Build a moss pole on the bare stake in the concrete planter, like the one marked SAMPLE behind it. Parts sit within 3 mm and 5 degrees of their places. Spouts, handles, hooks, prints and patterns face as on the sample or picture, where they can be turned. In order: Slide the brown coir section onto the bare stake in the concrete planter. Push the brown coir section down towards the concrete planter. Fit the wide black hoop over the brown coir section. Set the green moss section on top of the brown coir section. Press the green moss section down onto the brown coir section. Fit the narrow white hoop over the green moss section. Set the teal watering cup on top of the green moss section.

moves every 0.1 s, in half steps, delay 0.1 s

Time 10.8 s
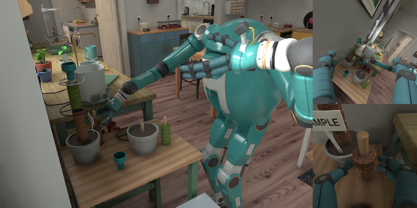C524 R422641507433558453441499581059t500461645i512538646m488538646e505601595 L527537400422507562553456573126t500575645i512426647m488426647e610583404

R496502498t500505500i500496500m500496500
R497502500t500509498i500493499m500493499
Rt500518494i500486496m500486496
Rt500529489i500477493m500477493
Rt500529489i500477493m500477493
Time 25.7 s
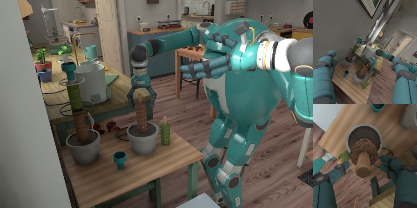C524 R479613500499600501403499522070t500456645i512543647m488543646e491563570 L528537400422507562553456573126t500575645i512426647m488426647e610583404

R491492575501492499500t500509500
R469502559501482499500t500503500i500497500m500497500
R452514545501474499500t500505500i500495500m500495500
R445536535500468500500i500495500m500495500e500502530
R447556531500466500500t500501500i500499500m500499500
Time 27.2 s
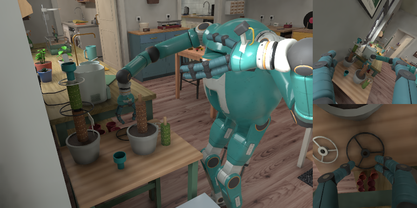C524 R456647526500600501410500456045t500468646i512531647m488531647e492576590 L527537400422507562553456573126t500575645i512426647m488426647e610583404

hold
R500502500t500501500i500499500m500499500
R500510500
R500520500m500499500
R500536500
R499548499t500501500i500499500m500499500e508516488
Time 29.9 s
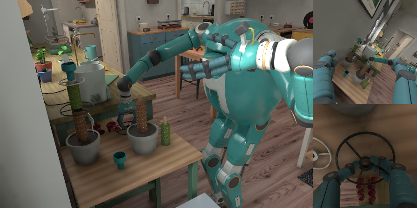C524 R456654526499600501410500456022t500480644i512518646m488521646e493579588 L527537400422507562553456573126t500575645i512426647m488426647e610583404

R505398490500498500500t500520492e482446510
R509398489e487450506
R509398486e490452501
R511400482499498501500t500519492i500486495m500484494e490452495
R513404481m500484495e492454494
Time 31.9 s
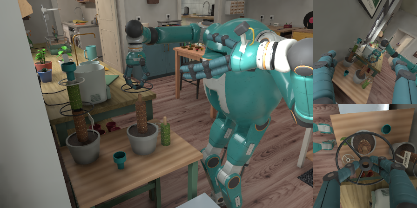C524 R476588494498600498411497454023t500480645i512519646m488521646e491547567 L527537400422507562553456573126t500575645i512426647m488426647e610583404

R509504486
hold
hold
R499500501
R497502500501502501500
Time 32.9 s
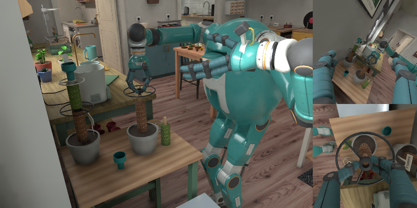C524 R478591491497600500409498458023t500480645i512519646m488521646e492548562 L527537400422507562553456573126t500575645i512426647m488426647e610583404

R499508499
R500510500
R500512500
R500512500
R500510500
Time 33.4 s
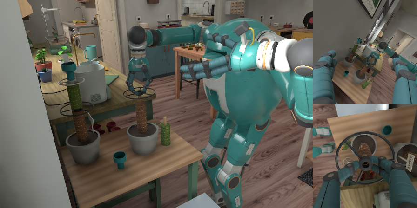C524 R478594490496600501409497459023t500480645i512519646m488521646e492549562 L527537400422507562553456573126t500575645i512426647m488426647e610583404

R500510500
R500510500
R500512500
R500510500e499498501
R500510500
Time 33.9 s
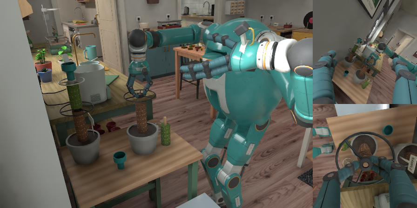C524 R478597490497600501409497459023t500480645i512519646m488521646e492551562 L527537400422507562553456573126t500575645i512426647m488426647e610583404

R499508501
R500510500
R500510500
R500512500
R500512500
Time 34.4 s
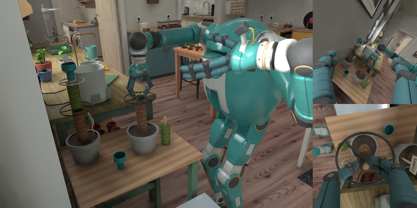C524 R478599490496600501409497459023t500480645i512519646m488521646e492551563 L527537400422507562553456573126t500575645i512426647m488426647e610583404

R500510500
R500510500m500489496
R500510500
R500510500
R500510500
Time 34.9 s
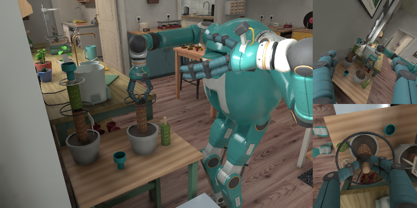C524 R478602490496600501409497459023t500479645i512519646m488521646e492553563 L527537400422507562553456573126t500575645i512426647m488426647e610583404

R500510500
R500510500
Rt500513495i500491497m500488496
R500500500t500517494i500488496m500485495
Rt500516494
hold
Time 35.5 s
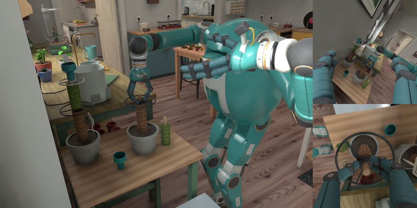C524 R478603490496600501409497459023t500480645i512518646m488521646e492554563 L528537400422507562553456573126t500575645i512426647m488426647e610583404

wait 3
Rt500510497i500493498m500491497
R499502501t500502500i500499500m500498500
Rt500499500i500501500m500501500
Rt500498500i500502500m500502500
Rt500497500i500503500m500503500
R500500500t500501500i500499500m500499500
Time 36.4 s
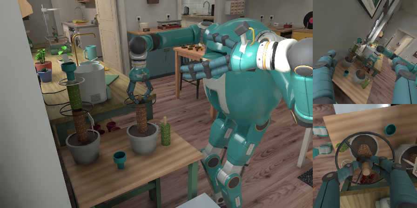C524 R478603490496600501409497459027t500478645i512520646m488523646e492554563 L528537400422507562553456573126t500575645i512426647m488426647e610583404

R500488500t500494500i500507500m500506500
R500470500t500485500i500516500m500515500
R500448500t500480500i500521500m500519500
R500436503t500485500i500516500
R492444515497504500500m500508500
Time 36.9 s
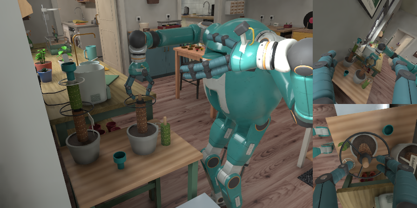C524 R478596491496600501409497459060t500461645i512537647m488538647e492551563 L527537400422507562553456573126t500575645i512426647m488426647e610583404

R483460529494508500500
R468480552487514501500t500498500
R459494568479520503500t500499500i500501500
R457504578476524503500
R461506580474526501500e491522620
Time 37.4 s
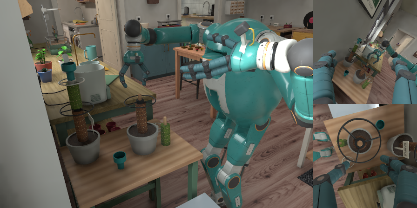C524 R470588503494599489405491471070t500456645i512543646m488543647e488549577 L527537400422507562553456573126t500575645i512426647m488426647e610583404

R471518579474526501500
R488534574476524503500
R516550555476524503500
R540560534474524501500
R556562512474524501500
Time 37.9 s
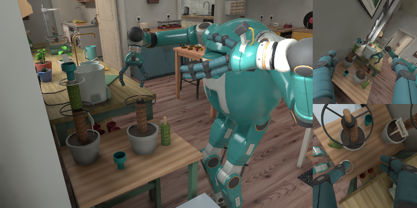C524 R468597521486594468401485497071t500456645i512543646m488543647e490558608 L527537400422507562553456573126t500575645i512426647m488426647e610583404

R564562500476526503500
R567562491476526503500
R567562489474526501500
R567560489474524501500
R567560489474524501500
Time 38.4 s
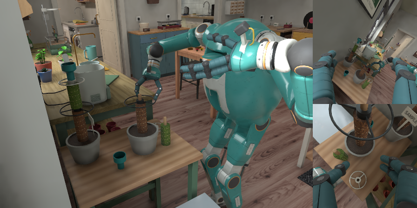C524 R485614519474583451404484525071t500456645i512543646m488543647e497575621 L527537400422507562553456573126t500575645i512426647m488426647e610583404

R567560489473526503500
R566558487473526503500
R566560487473526503500
R563558487476526503500e587598498
R562558488476526503500e597590498
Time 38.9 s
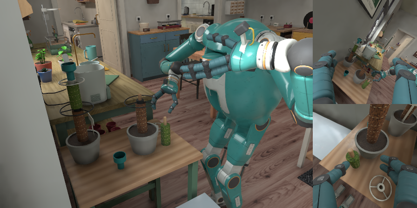C524 R504630516459569440413492549071t500456645i512543646m488543647e513601623 L527537400422507562553456573126t500575645i512426647m488426647e610583404

R557552489477524504500e599578501
R544540493483518505500
R527522495489510502500
R511512498496504501500
hold
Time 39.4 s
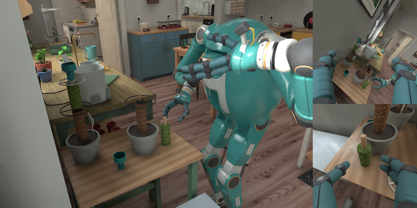C524 R516640513448558437422499563071t500456645i512543646m488543647e535619623 L528537400422507562553456573126t500575645i512426647m488426647e610583404

hold
R499500499500500500500
Rt500501500i500499500m500499500
R492508491t500505500i500497500m500497500
R484518482t500503500
R475528469t500506500i500495500m500495500
R468534461t500517498i500487499m500487499e485504468
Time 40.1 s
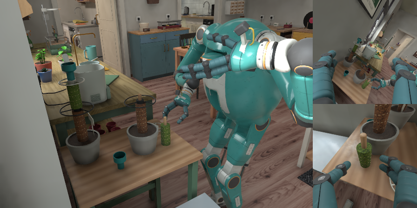C524 R514643511448558438423499563066t500459645i512541646m488541647e536620621 L527537400422507562553456573126t500575645i512426647m488426647e610583404

R468534461t500504500i500497500m500497500e484504469
R475528469t500496500i500502500m500501500e489504475
R481520479t500492501e494504481
R488512487t500504500i500495500m500495500e495500488
R495508491t500511500i500488500m500489500
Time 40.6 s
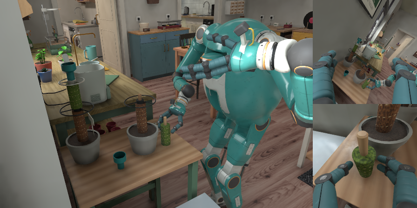C524 R507650503448558438423499563056t500464645i512537646m488536646e533621613 L527537400422508562553456573126t500575645i512426647m488426647e610583404

R499504496t500508499i500494500m500494500 L500500500
R499502499t500501500
Rt500507498i500495499m500495499
Rt500519495i500485497m500485497
Rt500530489i500477493m500477493
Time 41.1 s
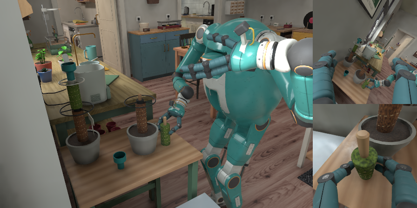C524 R506652501448558438423499563044t500469645i512530646m488530646e532621612 L527537400422507562553456573126t500575645i512426647m488426647e610583404

Rt500530488i500477493m500476492
Rt500530487i500476492m500475492
Rt500529489i500476493
Ri500477493m500476493
R501498501t500528489
R501488501
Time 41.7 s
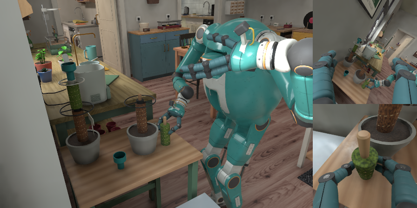C524 R506652501448558438423498563040t500472645i512529646m488529646e532621612 L527537400422507562553456573126t500575645i512426647m488426647e610583404

R504476504
R513464518
R526460533e501492528
R532452536e501492528
R527444527e497494518
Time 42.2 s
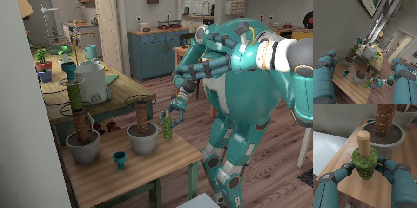C524 R510644506448558438423499563040t500472645i512529646m488529646e532620615 L527537400422507562553456573126t500575645i512426647m488426647e610583404

R515432508500494500500e479490497
R507418486500490500500e456482475
R499408472500486500500e439474455
R495402464500484500500e433466445
R492402464500484500500e431462440
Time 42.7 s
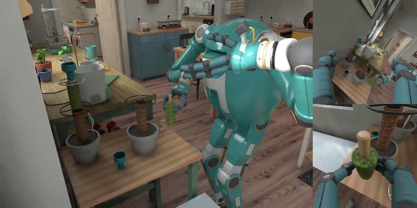C524 R513622505453558433418499557040t500472645i512529646m488529646e524616612 L527537400422507562553456573126t500575645i512426647m488426647e610583404

R492398464500482500500e433454436
R495400464500482500500e436448436
R494400463501484501500e442442437
R490400464500484500500e447436440
R485402468500484500500e452434449
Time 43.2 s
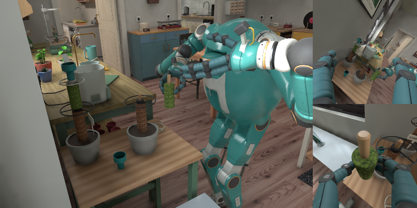C524 R511595494464558427410499543040t500472645i512529646m488529646e507602595 L528537400422507562553456573126t500575645i512426647m488426647e610583404

R472406474500484500500e457434466
R457412482500484500500
R436436497500484500500
R423466512500486500500
R418488519499488501500
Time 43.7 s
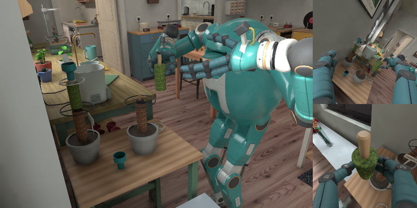C524 R499573490476559423404499529040t500472645i512529646m488529646e496586589 L528537400422507562553456573126t500575645i512426647m488426647e610583404

R425502518499490501500
R434510510500494500500
R443514502
R456514496
R471512494
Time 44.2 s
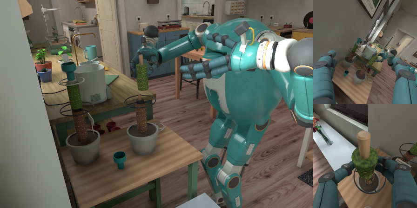C524 R481575493481559422403499523040t500472645i512529646m488529646e496585598 L527537400422507562553456573126t500575645i512426647m488426647e610583404

R485508495
R496504498
hold
Rt500527490
hold
R500504500
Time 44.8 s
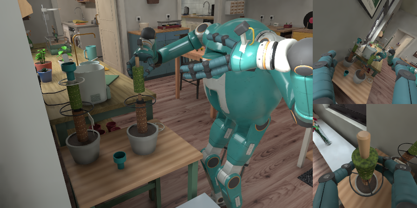C524 R478576492481559422403499523040t500472645i512529646m488529646e496585598 L527537400422507562553456573126t500575645i512426647m488426647e610583404

R500508500
R501510499
R501508499
R500508500
R500510500
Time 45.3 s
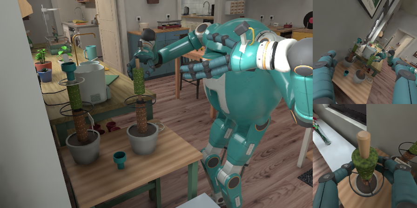C524 R478578492481559422403499523040t500472645i512529646m488529646e496586598 L527537400422507562553456573126t500575645i512426647m488426647e610583404

R500510500
R500510500
R500510500
R500512500
R500514500
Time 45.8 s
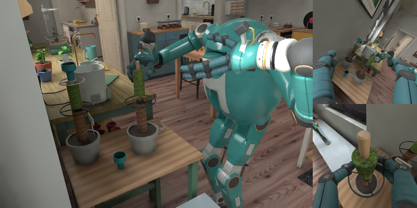C524 R478580492480559421403499523040t500472645i512529646m488529646e497588599 L528537400422507562553456573126t500575645i512426647m488426647e610583404

R500516500
R501518499
R501520499
R500522500
R500522500
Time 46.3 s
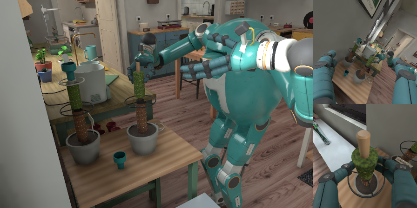C524 R478582492480558421403499523040t500472645i512529646m488529646e498589599 L528537400422507562553456573126t500575645i512426647m488426647e610583404

R500496500500500500500 L499500499
hold
R499492499500500500500 L500498500
hold
hold
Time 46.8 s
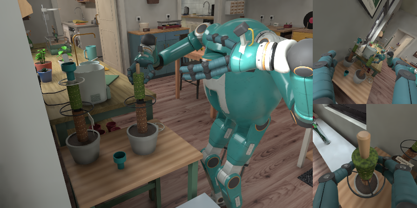C524 R478583492480559422403499523040t500472645i512529646m488529646e498590599 L527537400422507562553456573126t500575645i512426647m488426647e610583404

hold
R500498500500500500500t500517495i500486496m500485496
Rt500503500i500497500m500497500
R501500501t500499500i500501500m500501500
Rt500498500i500502500m500503500
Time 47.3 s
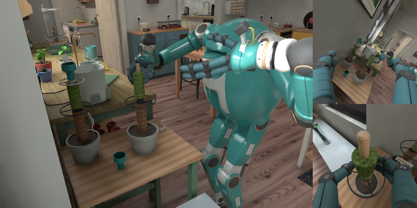C524 R478583491480559421403499523042t500470645i512529647m488530647e498589599 L527537400422507562553456573126t500575645i512426647m488426647e610583404

Rt500497500i500503500m500503500 L500502500
R500502500503500500500t500494500i500506500m500506500
R500502500509500498500t500487500i500512500m500512500
R500498500513500497500m500510500
R500496497522500494500
R500496497529500493500
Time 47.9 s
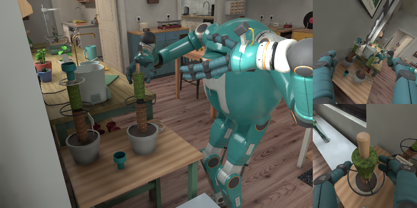C524 R478582492481562424403499523062t500460645i512539647m488539647e497587597 L527537400422507562553456573126t500575645i512426647m488426647e610583404

R500494497533500492500
R500496497533500492500i500501500
R499494496533500492500
R497494497533500492500
R500494497533500492500
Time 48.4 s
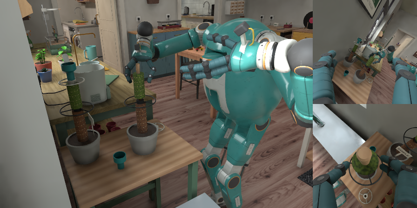C524 R478581491486583446403499523070t500456645i512543647m488543647e491572586 L527537400422507562553456573126t500575645i512426647m488426647e610583404

R500496497533500492500
R499498496527500495500e497448463
R499498496523502496500e496446474
R499500499524502494500e500442470
R500502497529500493500e505442461
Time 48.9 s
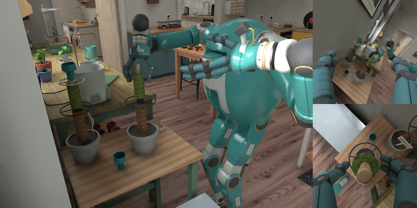C524 R478580491492595471403499524070t500456645i512543647m488543647e489558574 L527537400422507562553456573126t500575645i512426647m488426647e610583404

R500500494532500493500e510440451
R499504496532500493500e513448448
R499502496524500494500e515458457
R499500499517500495500
hold
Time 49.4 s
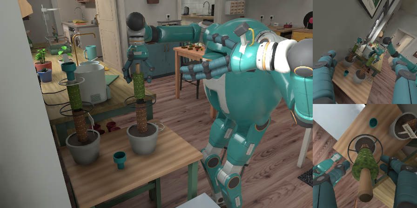C524 R478581491499600497403499524070t500456645i512543647m488543647e492544563 L527537400422507562553456573126t500575645i512426647m488426647e610583404

hold
hold
hold
R500502500e499492501
R500506500e498490504
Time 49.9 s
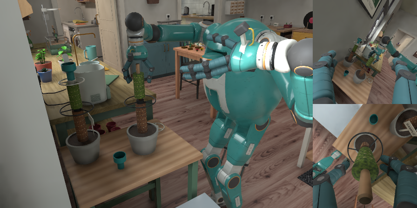C524 R478581491500600501403499524070t500456645i512543647m488543647e493543560 L527537400422507562553456573126t500575645i512426647m488426647e610583405

R500506500e498492504
R500508500e500492503
R500508500e500494503
R500508500e499500501
R500510500
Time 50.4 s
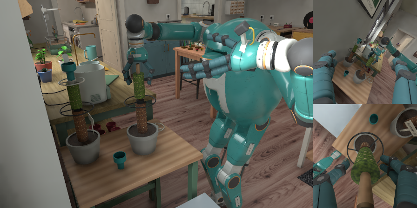C524 R478583491499600501403499524070t500456645i512543647m488543647e493540562 L527537400422507562553456573126t500575645i512426647m488426647e610583405

R500510500
R500508500
R500510500
R500510500
R499510501
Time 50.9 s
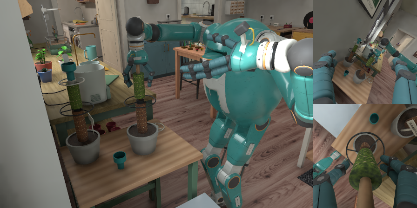C524 R478585491499600501403499524070t500456645i512543647m488543647e493542562 L527537400422507562553456573126t500575645i512426647m488426647e610583405

R500514503
R500516503
R499520501
R499520501
R500520500
